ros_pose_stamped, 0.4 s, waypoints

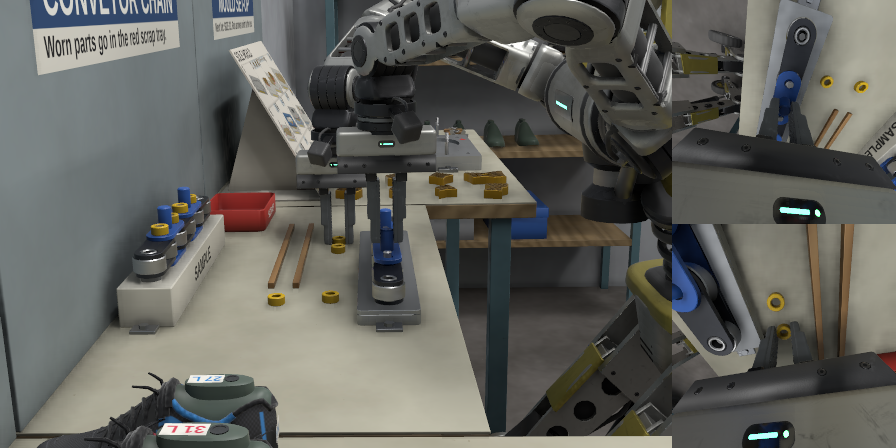R 420 -1 14, 0 0 -100, 100 3 0, 19. L 350 204 74, 0 1 -100, 100 5 0, 15. Base. Camera 343 1154 326, 7 -97 -25, -100 -6 -3
right_pose: {position: {x: 0.4199, y: -0.0010, z: 0.0141}, orientation: {x: -0.697, y: -0.717, z: 0.001, w: 0.000}}
right_gripper: {position: 0.0187}
left_pose: {position: {x: 0.3500, y: 0.2044, z: 0.0736}, orientation: {x: -0.688, y: -0.725, z: -0.003, w: 0.003}}
left_gripper: {position: 0.0148}
base: {forward: 0.0000, left: 0.0000, turn_left: 0.000}

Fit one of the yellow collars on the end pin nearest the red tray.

right_pose: {position: {x: 0.4199, y: -0.0011, z: 0.0152}, orientation: {x: -0.698, y: -0.717, z: 0.001, w: 0.000}}
right_gripper: {position: 0.0000}
left_pose: {position: {x: 0.3500, y: 0.2045, z: 0.0713}, orientation: {x: -0.689, y: -0.725, z: -0.003, w: 0.003}}
left_gripper: {position: 0.0298}
